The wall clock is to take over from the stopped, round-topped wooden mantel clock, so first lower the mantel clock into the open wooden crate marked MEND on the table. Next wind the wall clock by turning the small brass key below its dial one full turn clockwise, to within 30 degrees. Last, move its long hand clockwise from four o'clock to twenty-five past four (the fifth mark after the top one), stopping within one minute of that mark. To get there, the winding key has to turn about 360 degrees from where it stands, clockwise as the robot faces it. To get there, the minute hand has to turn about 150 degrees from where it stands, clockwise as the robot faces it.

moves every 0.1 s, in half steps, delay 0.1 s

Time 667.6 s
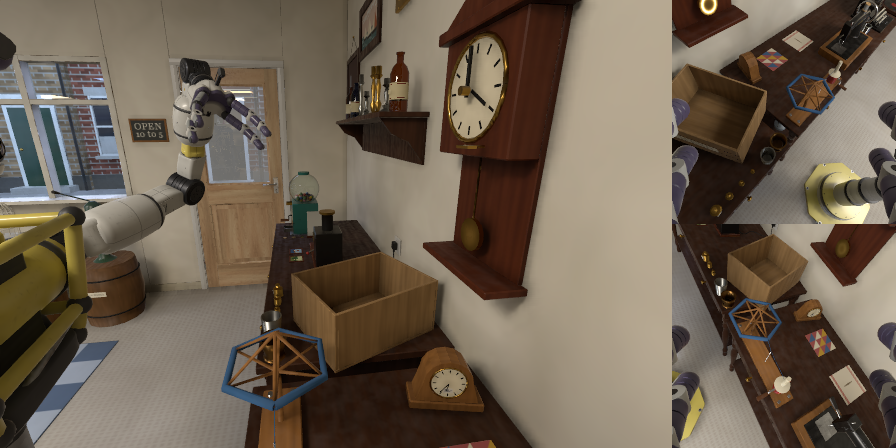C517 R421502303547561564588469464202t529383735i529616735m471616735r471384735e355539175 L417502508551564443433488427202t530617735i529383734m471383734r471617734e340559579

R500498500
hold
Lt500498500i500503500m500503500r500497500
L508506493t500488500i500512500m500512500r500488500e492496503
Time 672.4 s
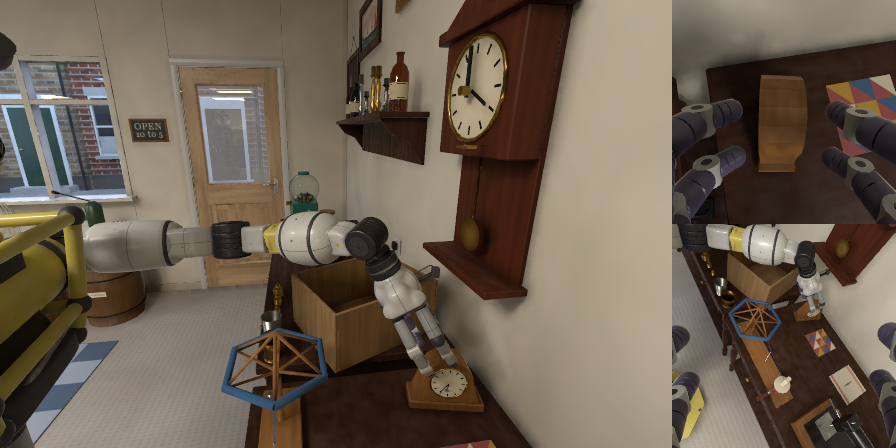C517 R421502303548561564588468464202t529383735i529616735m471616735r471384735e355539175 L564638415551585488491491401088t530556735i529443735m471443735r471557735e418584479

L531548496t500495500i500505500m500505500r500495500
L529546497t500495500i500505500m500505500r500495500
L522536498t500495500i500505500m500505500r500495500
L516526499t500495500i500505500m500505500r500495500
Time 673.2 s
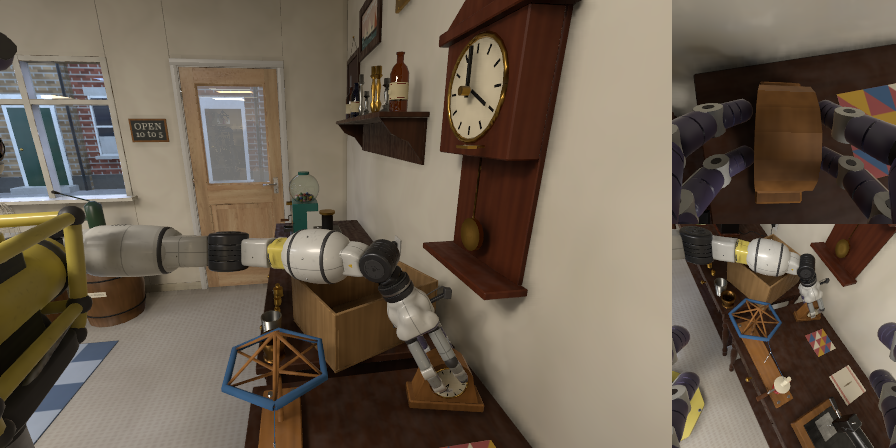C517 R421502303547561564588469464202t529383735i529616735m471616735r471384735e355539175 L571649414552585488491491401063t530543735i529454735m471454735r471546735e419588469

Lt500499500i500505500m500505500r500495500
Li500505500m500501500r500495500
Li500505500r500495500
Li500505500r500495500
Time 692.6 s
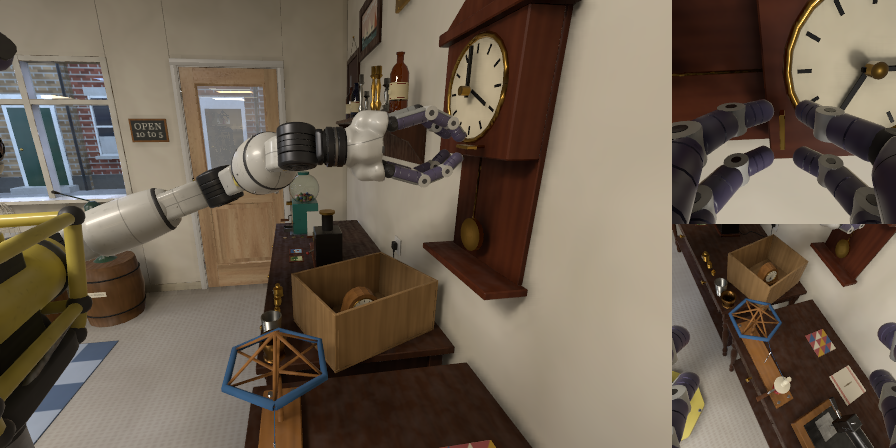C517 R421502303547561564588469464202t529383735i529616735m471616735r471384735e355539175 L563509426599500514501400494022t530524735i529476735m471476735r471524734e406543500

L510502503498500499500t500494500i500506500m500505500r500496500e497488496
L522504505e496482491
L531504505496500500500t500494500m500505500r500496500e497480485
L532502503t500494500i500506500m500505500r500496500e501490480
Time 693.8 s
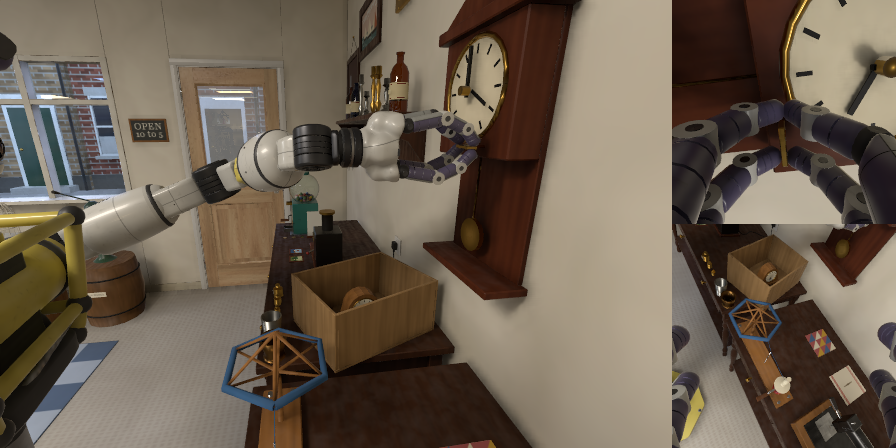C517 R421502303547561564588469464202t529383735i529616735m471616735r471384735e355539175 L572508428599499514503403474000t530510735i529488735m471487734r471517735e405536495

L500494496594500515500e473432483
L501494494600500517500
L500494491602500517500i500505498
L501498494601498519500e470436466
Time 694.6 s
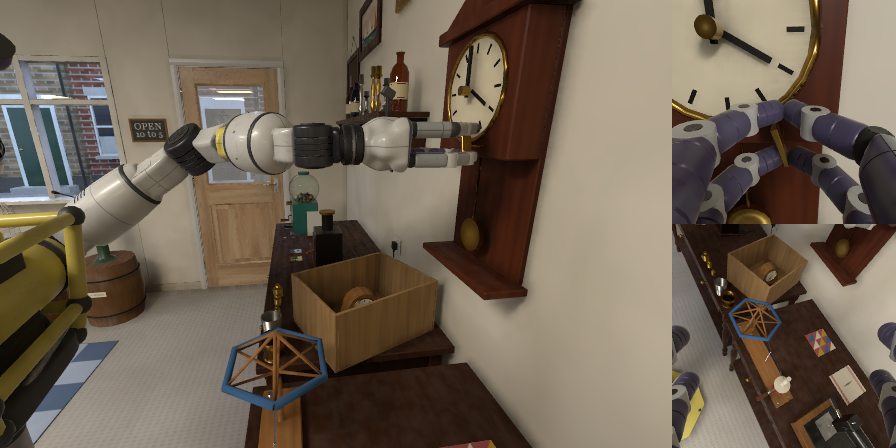C517 R421502303547561564588469464202t529383735i529616735m471616735r471384735e355539175 L572507424599499513513523403000t530510735i529488735m471488734r471517735e393510482

L498502495592498515500r500494498e484468467
L498502495583498514500t500498499i500504498
L499502497583498514500
L498502495592500515500
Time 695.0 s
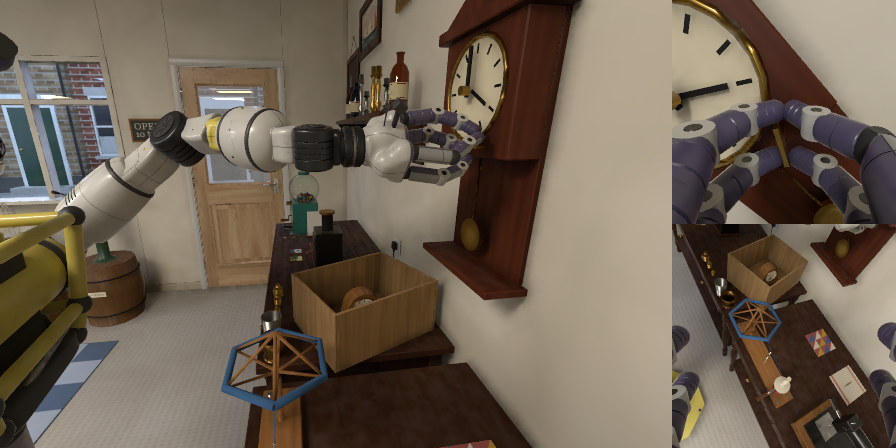C517 R421502303547561564588469464202t529383735i529616735m471616735r471384735e355539175 L572508423599499513509579440000t530511735i529488735m471488734r471518735e389504475

L499504497595500516500
L499504497592498515500i500503499
L499502497575498512500e487484468
L499502497552498509500e498500495
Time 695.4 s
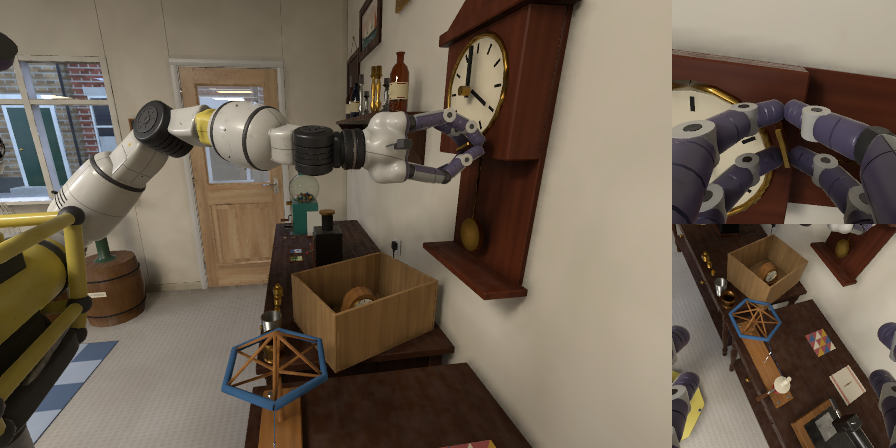C517 R421502303547561564588469464202t529383735i529616735m471616735r471384735e355539175 L572510423599499513500600503000t530511735i529488735m471488734r471519736e385499467

L499500502527500505500e504506509
L500500500510500503500
hold
hold
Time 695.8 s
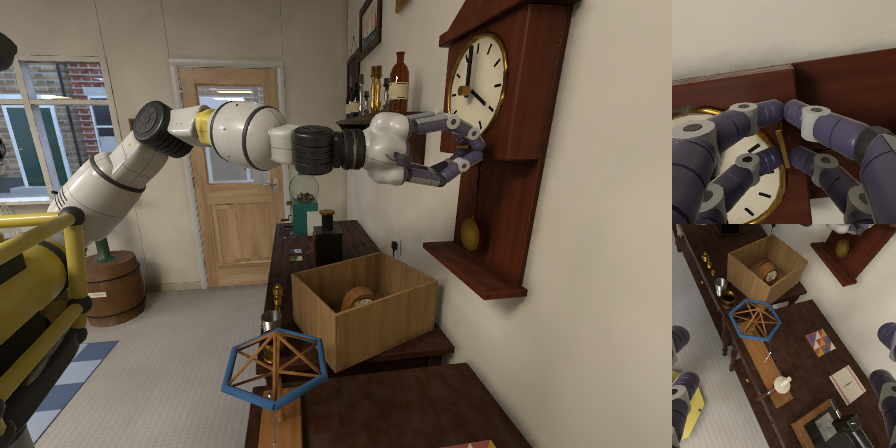C517 R421502302547561564588469464202t529383735i529616735m471616735r471384735e355539175 L572510423599500514498599515000t530511735i529488735m471489734r471519736e386499467

L498500499
Lt500499499i500502499m500502499
Lt500504499i500497499m500498499r500497498e505506512
Lt500510500i500491500m500493500r500501499
L498500499t500512500i500489500m500491501r500502499
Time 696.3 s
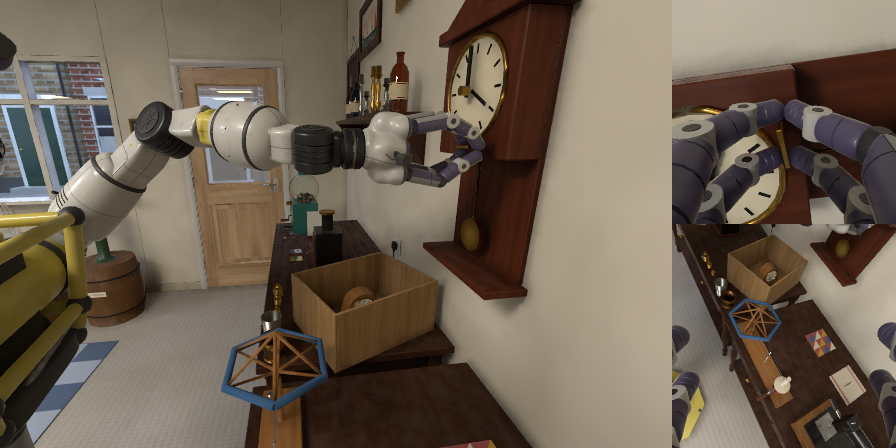C517 R421502303547561564588469464202t529383735i529616735m471616735r471384735e355539175 L572510423599501514497599514003t530515734i529486734m471486733r471519735e386500469

Lt500508501r500502499
Lt500503500i500496500r500501499
L493502501e501502514
L477502497t500499500i500501500e494496528
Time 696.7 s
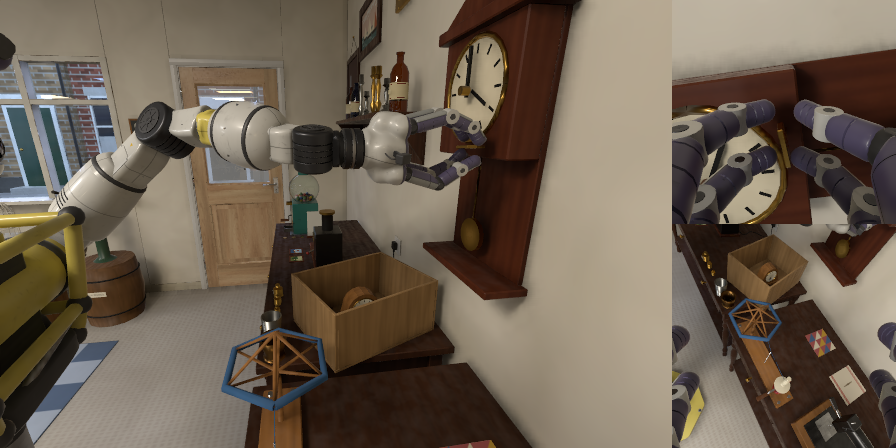C517 R421502303547561564588469464202t529383735i529616735m471616735r471384735e355539175 L571510423599500514497599515019t530523734i529478734m471480735r471521734e386500470

L461488502
L452464513498500499500
L459440526496500500500
L477418544493500501500t500499500i500501500
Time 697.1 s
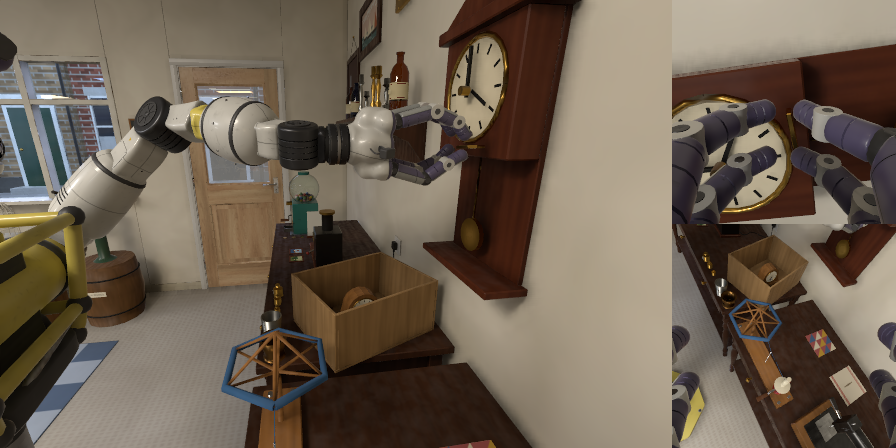C517 R421502302547560564588469465202t529383735i529616735m471616735r471384735e355539175 L562503425599499514499599514018t530522734i529478734m471480735r471521734e380494477

L493406555491500500500
L498398560491500500500
L495400556491502500500
L492400557492500498500
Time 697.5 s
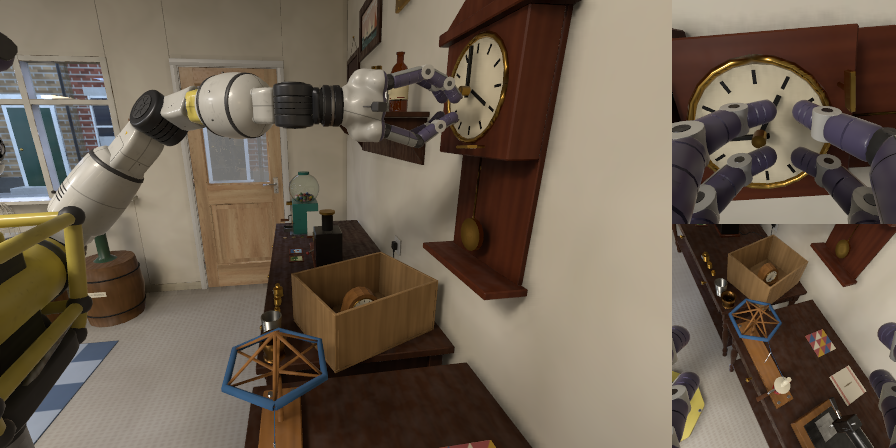C517 R421502303547561564588469464202t529383735i529616735m471616735r471384735e355539175 L561482437599501514498600507016t530521734i529479734m471479735r471521734e375491483

L493404555492500498500e482486513
L495408552492500498500
L495422543493500496500
L497450528495500497500
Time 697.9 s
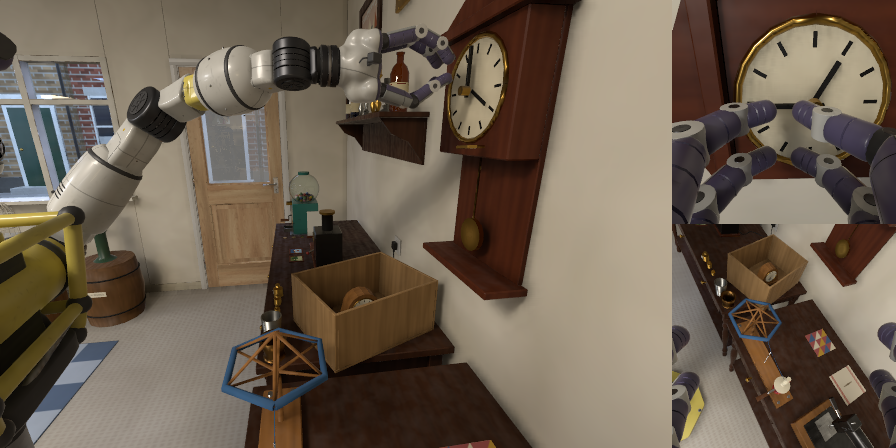C517 R421502303548561564588468464202t529383735i529616735m471616735r471384735e355539175 L560463448599501513499600501016t530521734i529479734m471479735r471521734e373489485

L501474516
L502490505
hold
hold
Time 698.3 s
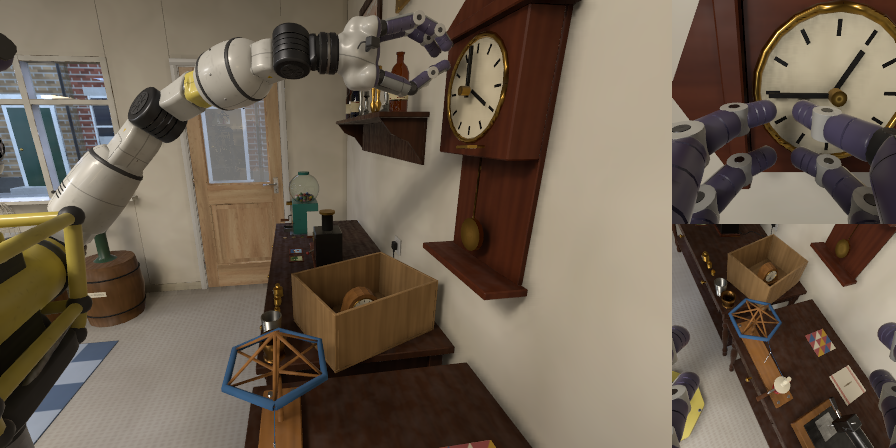C517 R421502303547561564588469464202t529383735i529616735m471616735r471384735e355539175 L560460450599501513499600500016t530521734i529479734m471479735r471521734e373489486

hold
Lt500496501i500500501m500500501r500500501
Lt500476500i500503505m500507502r500492502
Lt500446493i500504511m500501511r500495511
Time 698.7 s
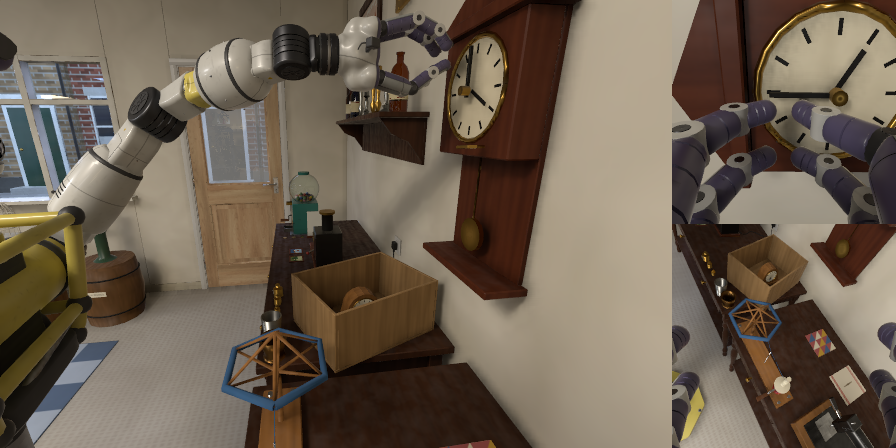C517 R421502303547561564588469464202t529383735i529616735m471616735r471384735e355539175 L560460450599500514500600500010t530514736i529479736m471480736r471520735e373489486

Lt500431482i500503512m500505511r500495513
Lt500440476i500507507m500502509r500497510
Lt500458476i500515501m500507502
Lt500471480i500521499m500508500
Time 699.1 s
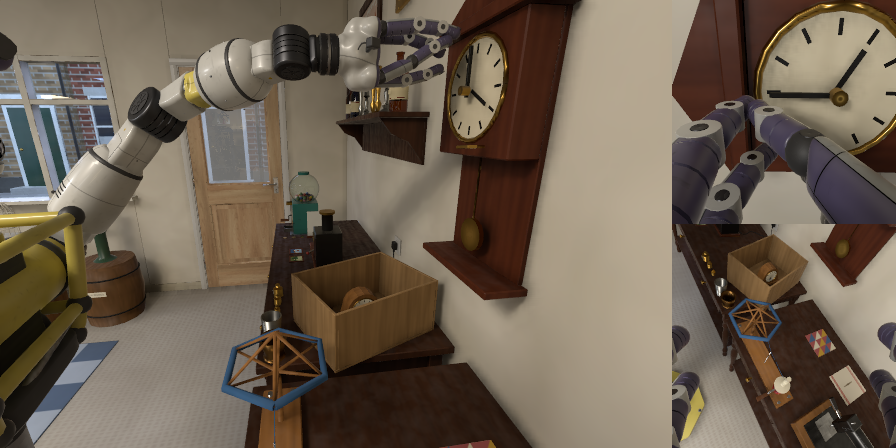C517 R421502303547561564588469464202t529383735i529616735m471616735r471384735e355539175 L560460450599500514500600500000t530468733i529452752m471483748r471517749e373489486

Lt499476482m500503500r500497499
Lt492492492i500540487m500506491r500493490
Lt483510499i500542463m500505466r500493465
Lt475531503i500535434m500500438r500499439
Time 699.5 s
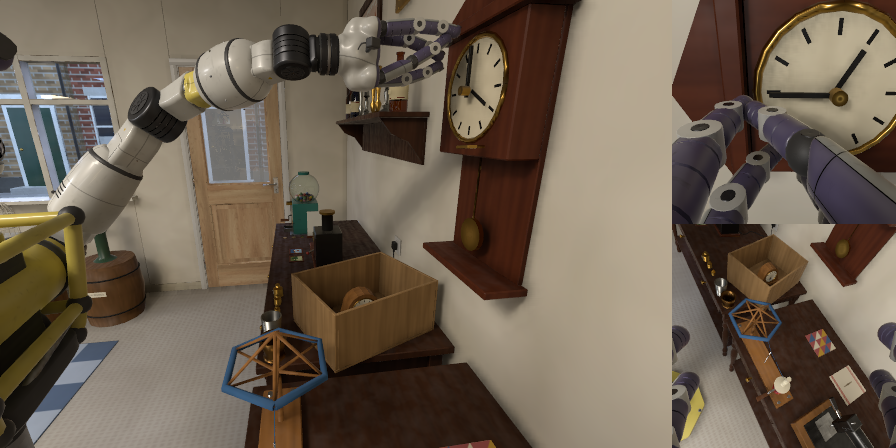C517 R421502303547561564588469464202t529383735i529616735m471616735r471384735e355539175 L560460450599500514500600500000t525469731i529456747m471489739r471510739e373489486

Lt478534504i500524430m500493436r500507436
Lt491519501i500512447m500498458r500508456
Lt494510499i500493486m500495487r500506486
Lt496503499i500496495m500495495r500504495
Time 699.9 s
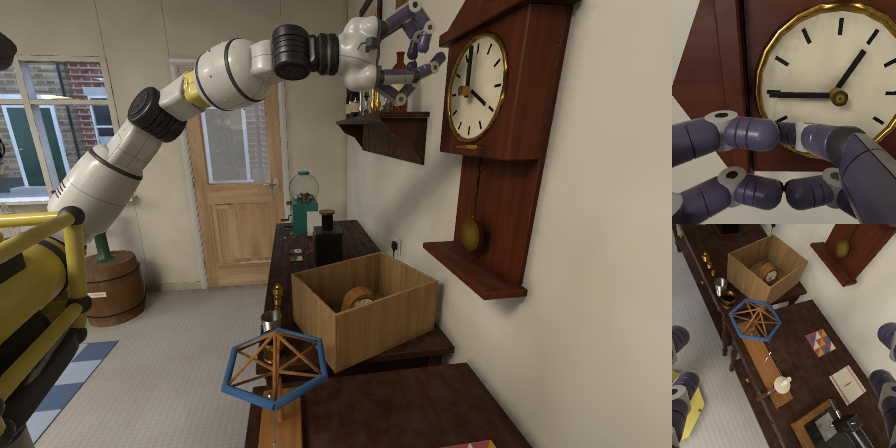C517 R421502303547561564588469464202t529383735i529616735m471616735r471384735e355539175 L560459450599500514500600500000t503499733i529481678m471486677r471517676e373489486

Li500499496m500496496
L504500500i500500496
L515500501t500499500i500501498
L528500503
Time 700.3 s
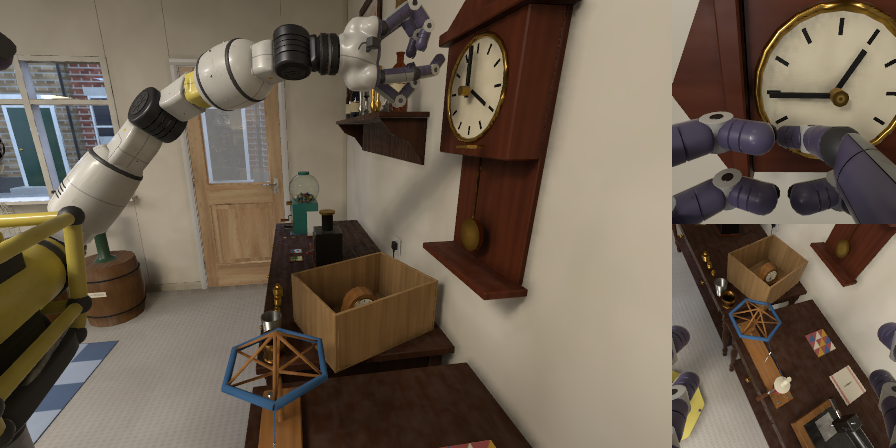C517 R421502303548561564588468464202t529383735i529616735m471616735r471384735e355539175 L561459450599500514500600500000t500502733i529480674m471482673r471518674e374490485

L543500505i500501499
L546498506t500499500
L543500505t500499501
L533498502t501498501i500501499r500499500
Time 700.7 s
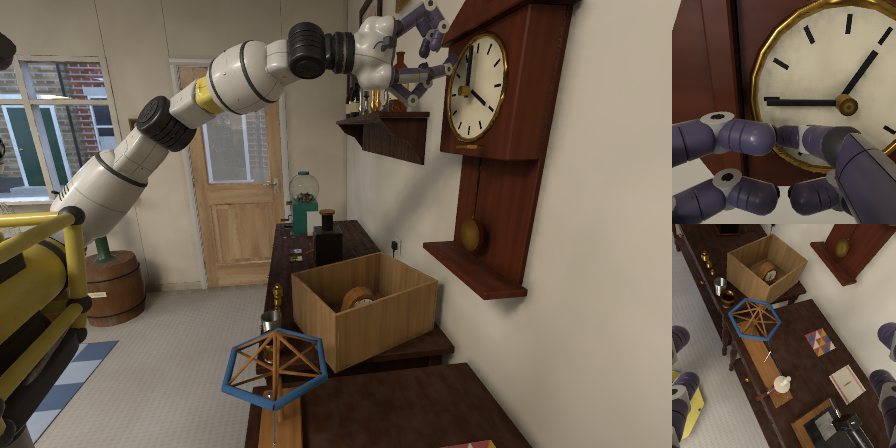C517 R421502303548561563588468464202t529383735i529616735m471616735r471384735e355539175 L571460451599502513498600500000t500501734i529481674m471482673r471518674e383497479

L525496500t501498500
L515496497t500500501i500501500
L508494493i500501500
L504494484
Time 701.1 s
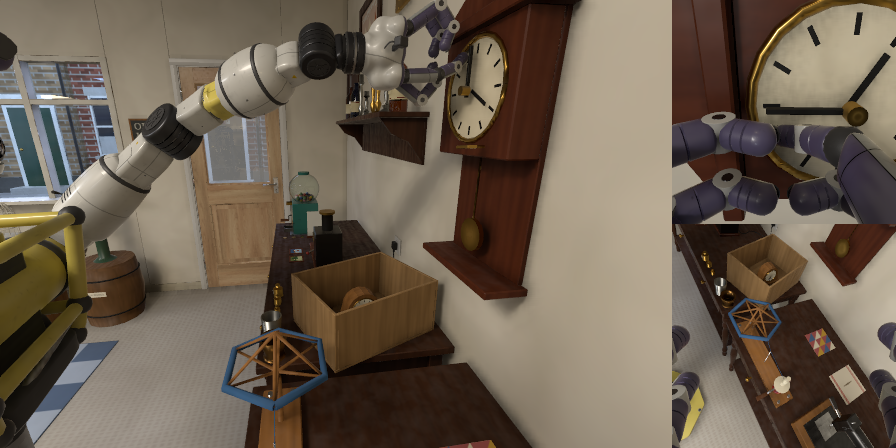C517 R421502303548561564588468464202t529383735i529616735m471616735r471384735e355539175 L574459451599501513499600500000t500500735i529482673m471482673r471518673e387501475

L504494471
L505494460
L506498449
L508504446
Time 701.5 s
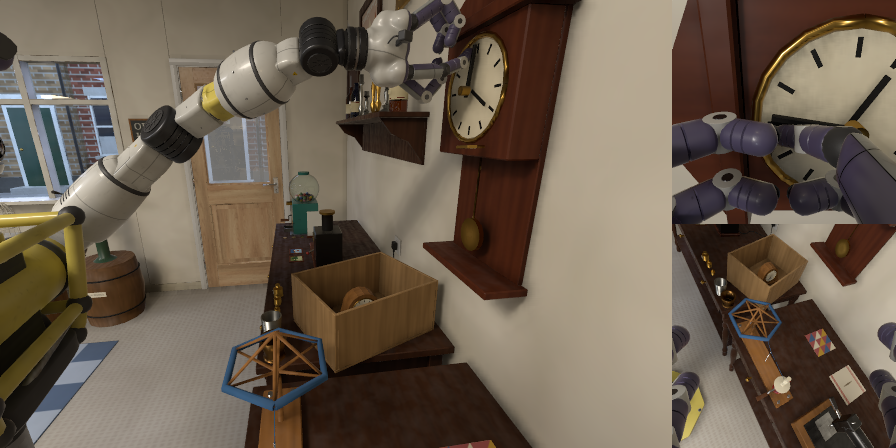C517 R421502303548561564588468464202t529383735i529616735m471616735r471384735e355539175 L575458443599501513499600500000t500500735i529482673m471482673r471518673e389503467

L508512446
L508520450
L508526455
L507534456
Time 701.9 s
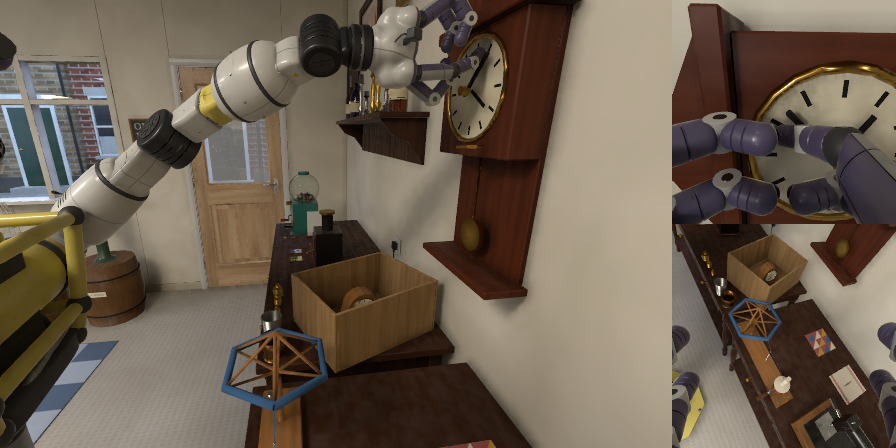C517 R421502303547561564588469464202t529383735i529616735m471616735r471384735e355539175 L577462432599501514499600500000t500500735i529482673m471482673r471518673e391506459

L506542463e504508500
L505546469
L505550478
L501552485
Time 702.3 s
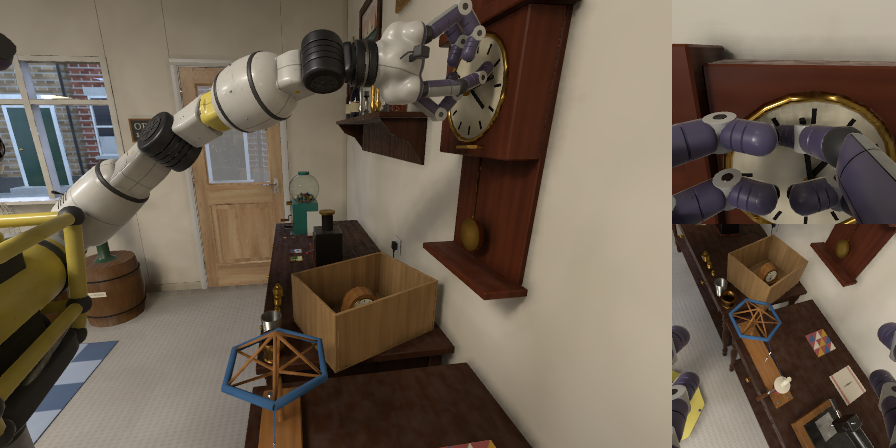C517 R421502303547561564588469464202t529383735i529616735m471616735r471384735e355539175 L578472425599500514500600500000t500500735i529482673m471482673r471517673e392507459

L499554493
L499554502
L500556509
L499552515
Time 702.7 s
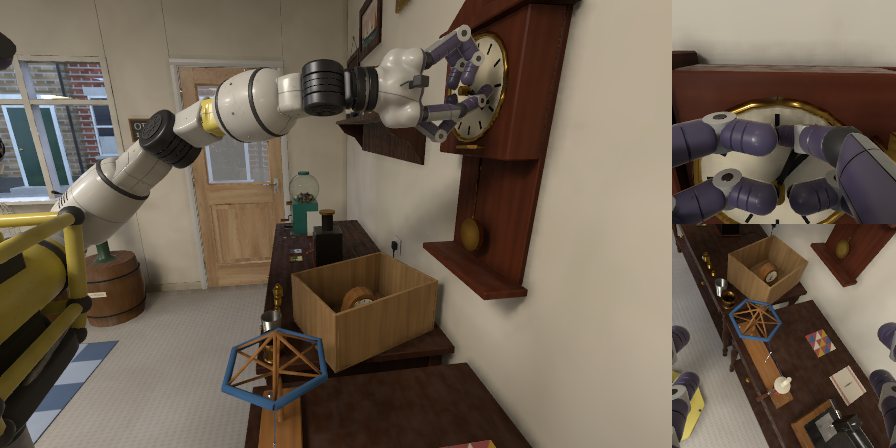C517 R421502303547561564588469464202t529383735i529616735m471616735r471384735e355539175 L578483424599499514501600500000t500500735i529482673m471482673r471517673e391505465

L496544520
L496536520
L498528521
L499520515
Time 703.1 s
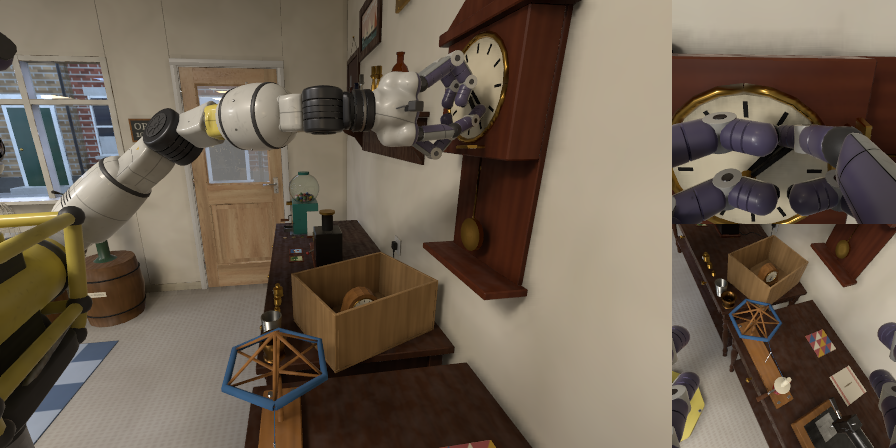C517 R421502303547560564588469465202t529383735i529616735m471616735r471384735e355539175 L577491428599499514501600500000t500500735i529482673m471482673r471517673e390504471

L499512511
L499506506
hold
hold
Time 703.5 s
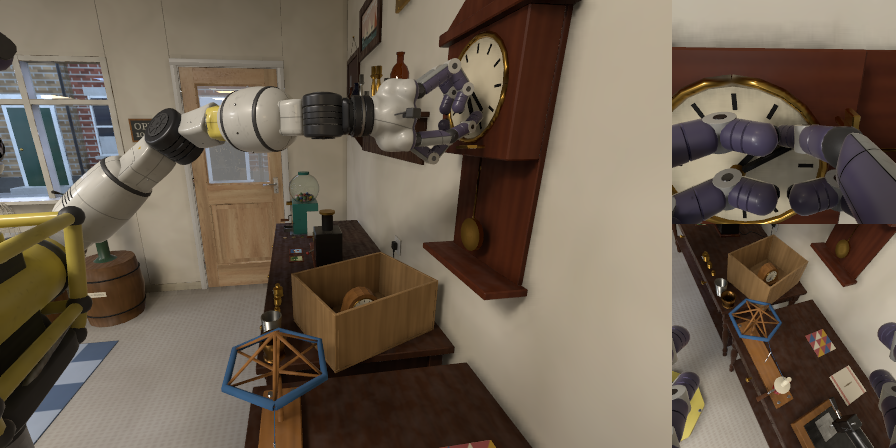C517 R421502303547561564588469464202t529383735i529616735m471616735r471384735e355539175 L577493430599500514500600500000t500500735i529482673m471482673r471517673e389504473

hold
L484498496
L464498495
L444496500
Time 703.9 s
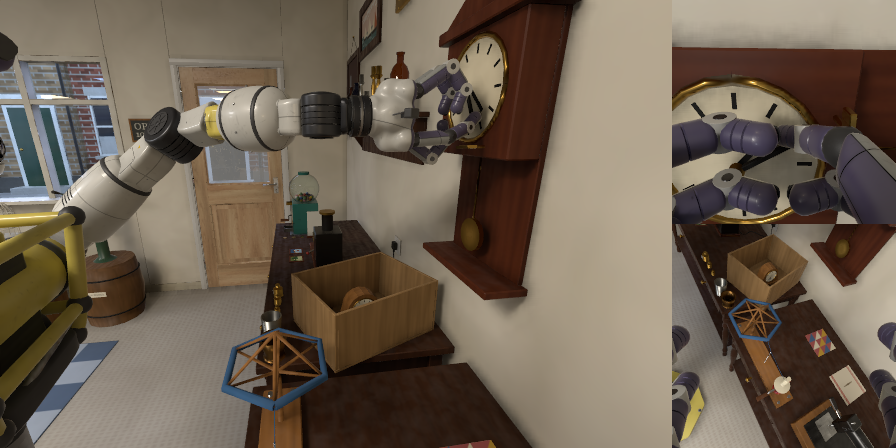C517 R421502303547561564588469464202t529383735i529616735m471616735r471384735e355539175 L574493429599500514500600500000t500500735i529482673m471482673r471517673e387501475

L434500513
L431508541
L433516567e442462580
L432518582e437466589
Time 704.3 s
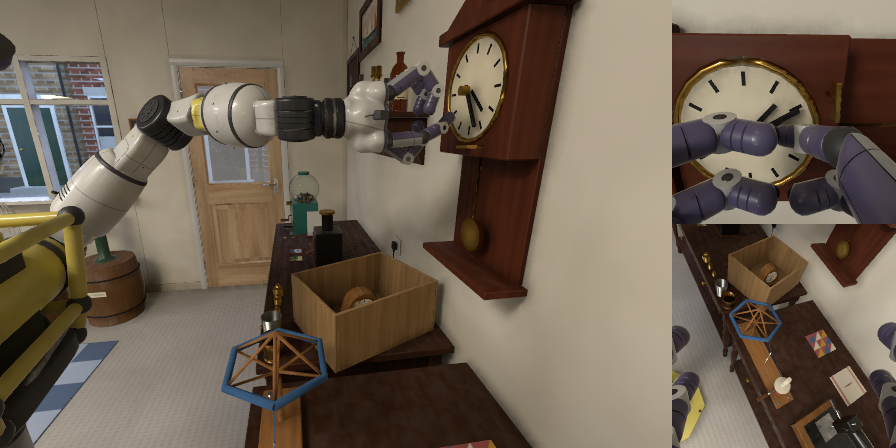C517 R421502302547560564588469465202t529383735i529616735m471616735r471384735e356540175 L559494437599499514501600500000t500500735i529482673m471482673r471517673e376492489

L433516580e439476585
L434518578e438482583
L434518578e437486580
L438516574e441490573
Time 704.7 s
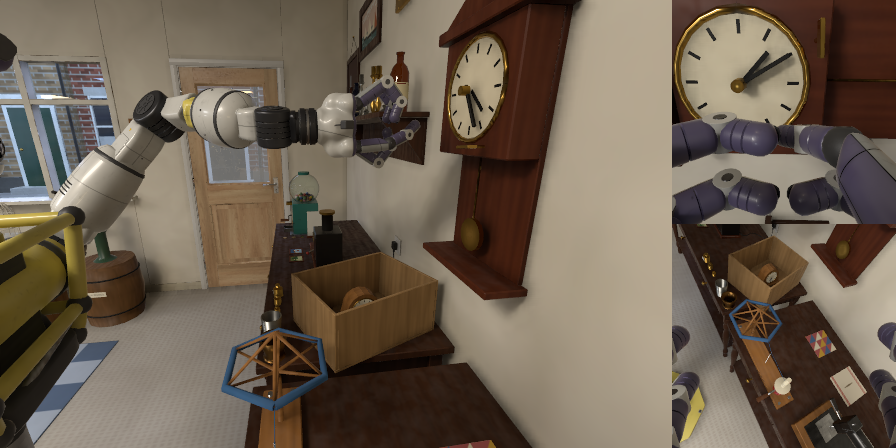C517 R421502302547560564588469465202t529383735i529616735m471616735r471384735e356540175 L544498453599499513501600500000t500500735i529482673m471482673r471517673e363489508

L445516566e449494563
L461514547e461496543
L479506527e477496522
L492504511e490496506
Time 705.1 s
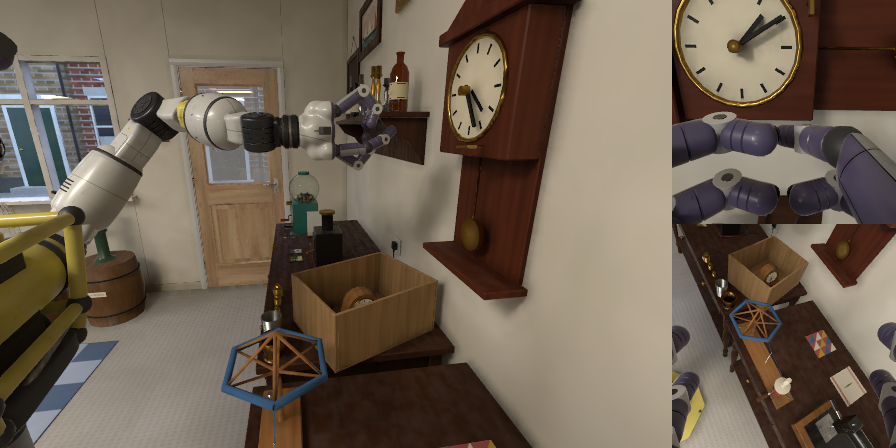C517 R421502303547560564588469465202t529383735i529616735m471616735r471384735e355539175 L535500464599499513501600500000t500500735i529482673m471482673r471517673e354488519

Le496498498
hold
hold
hold
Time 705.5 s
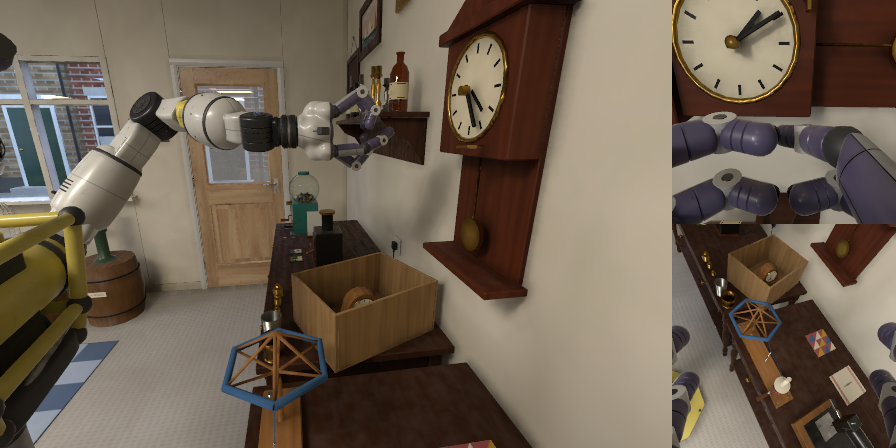C517 R421502303547561564588469464202t529383735i529616735m471616735r471384735e355539175 L534501464599500513500600500000t500500735i529482673m471482673r471517673e354488519

hold
Lt502506502i500499506m500499506r500502506
Lt508532509i500485533m500485533r500515533
Lt514570510i500448558m500448558r500553558
Lt520593501i500422553m500422553r500578553
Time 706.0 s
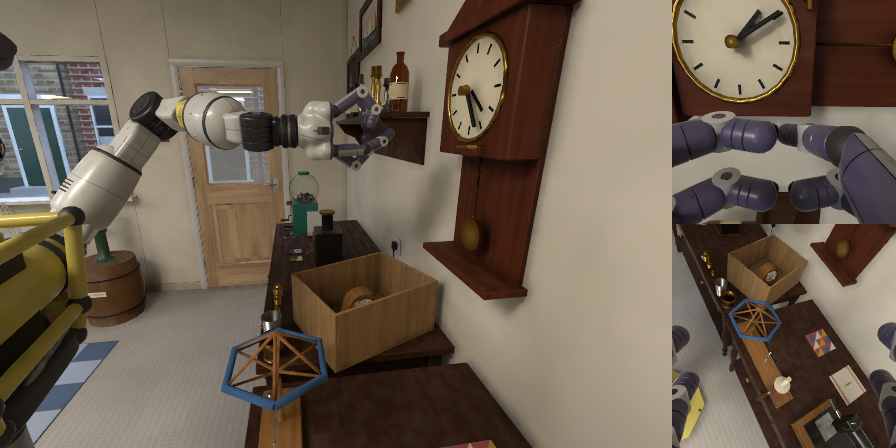C517 R421502303547561564588469464202t529383735i529616735m471616735r471384735e355539175 L534501464599500514500600500019t505520741i529475694m471475694r471525695e354488518

Lt518573494i500424528m500424528r500575527
Lt514546490r500545505
Lt509522492i500478498m500477498r500523498
Lt504512496i500489498m500489498r500512498
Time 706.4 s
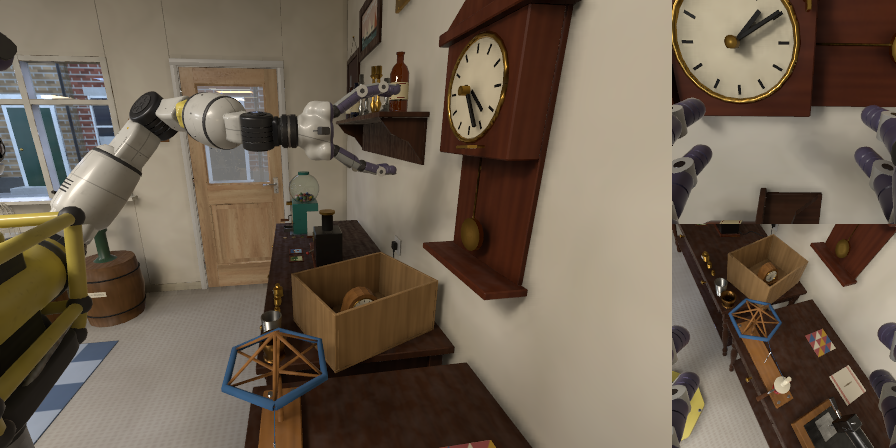C517 R421502303547561564588469464202t529383735i529616735m471616735r471384735e355539175 L534501464599500514500600500191t526609738i529392736m471392736r471608736e354488518

Lt502505498r500507499
hold
hold
Lm500499500
